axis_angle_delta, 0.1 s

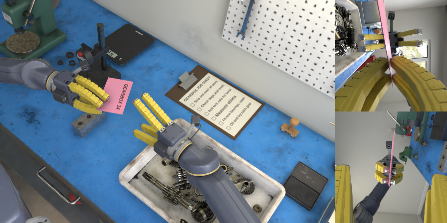R 480 -16 259, 4 100 0, 0 0 -100, 110. L 438 72 259, 24 -97 1, 0 1 100, 0. Camera 30 -451 1063, 50 37 -78, 66 -75 7

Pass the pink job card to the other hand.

right position: 0.1 0.6 0.0; gripper: 7.0
